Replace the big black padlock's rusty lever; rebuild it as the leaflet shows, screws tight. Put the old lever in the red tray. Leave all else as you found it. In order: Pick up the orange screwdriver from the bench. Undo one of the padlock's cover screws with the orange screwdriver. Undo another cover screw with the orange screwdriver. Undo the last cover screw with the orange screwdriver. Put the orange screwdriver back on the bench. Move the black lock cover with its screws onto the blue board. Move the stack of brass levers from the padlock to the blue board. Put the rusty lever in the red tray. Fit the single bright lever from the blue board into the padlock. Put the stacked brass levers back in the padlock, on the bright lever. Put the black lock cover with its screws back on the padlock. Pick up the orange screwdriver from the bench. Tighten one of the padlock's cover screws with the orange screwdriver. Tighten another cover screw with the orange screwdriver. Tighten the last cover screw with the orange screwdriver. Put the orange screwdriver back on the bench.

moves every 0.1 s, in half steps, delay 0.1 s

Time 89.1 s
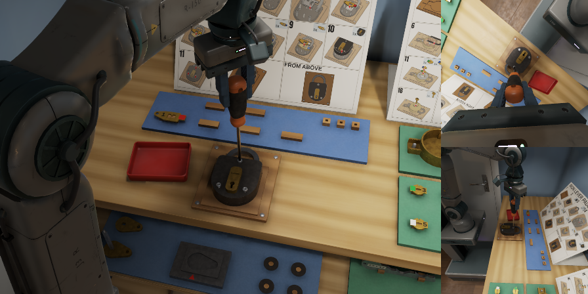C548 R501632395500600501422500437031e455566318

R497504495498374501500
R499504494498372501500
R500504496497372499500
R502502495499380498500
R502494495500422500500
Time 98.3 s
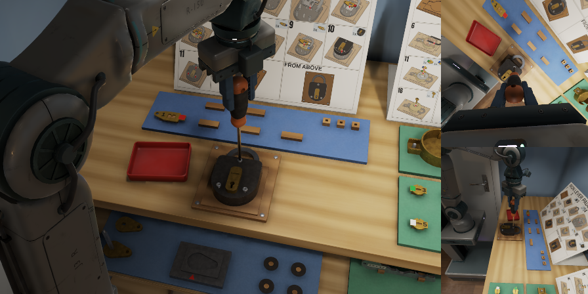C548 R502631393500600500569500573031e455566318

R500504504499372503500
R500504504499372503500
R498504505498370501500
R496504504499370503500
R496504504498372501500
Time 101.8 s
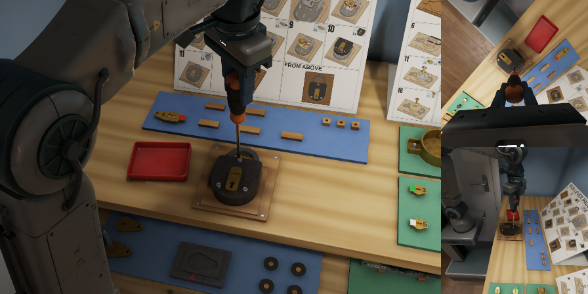C548 R502630394500600500463500593031e455566319

R500498496500626500500
R500500496500626500500
R498500496500626500500
R498500496500626500500
R498500496500628500500
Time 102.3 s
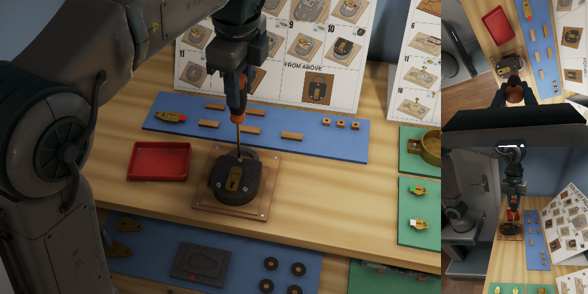C548 R502629393500600500566500575031e455566318

R496500497500620500500
R496506497500578500500
R499514498
R500514500
R501508502500500500500
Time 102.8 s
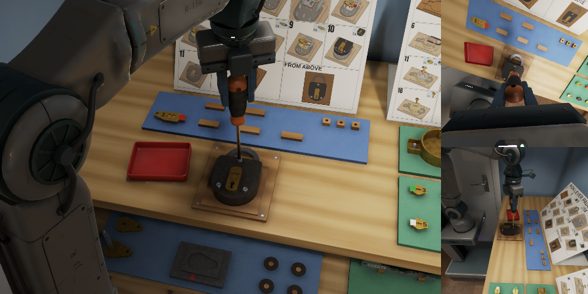C548 R502631392500600501599500517031e455566317

hold
R500504500
hold
hold
R503504501498450501500
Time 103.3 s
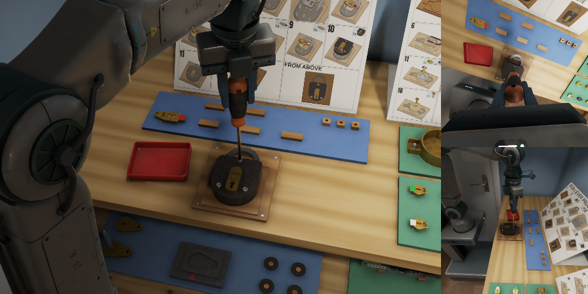C548 R501631392500600501599500516031e455566317

R504504503498400501500
R504504504498374501500
R502504504500372500500
R502504504500372500500
R500504504500372500500
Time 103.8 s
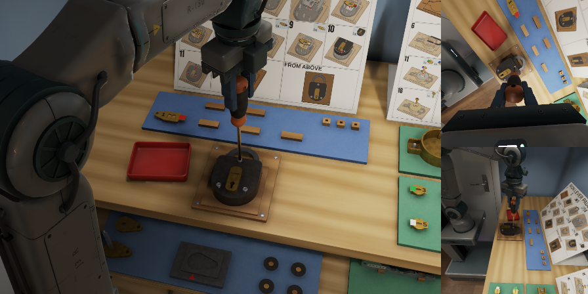C548 R502631393500600500551500586031e455566318

R501504506498372501500
R498504505498372501500
R497504504499372503500
R496504504501370502500
R495504503499370503500
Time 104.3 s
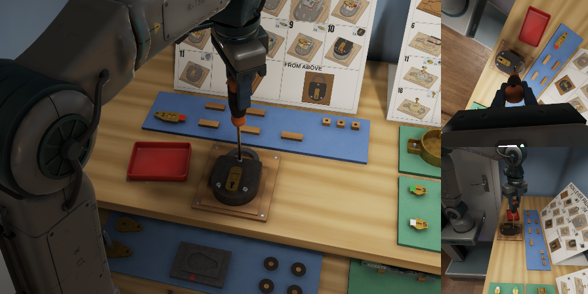C548 R502631394500600500446500584031e456566319

R495504503498372501500
R494504501499372503500
R494504501499372503500
R495504498499372503500
R495504498498372501500
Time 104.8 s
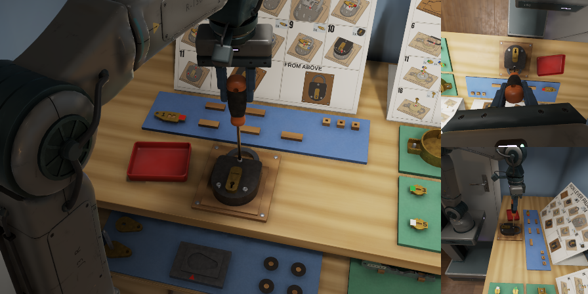C548 R501631395501600500401501489031e456566318

R494504496498370501500
R496504496498370501500
R497504495498372501500
R499504494498372501500
R500504496498372501500
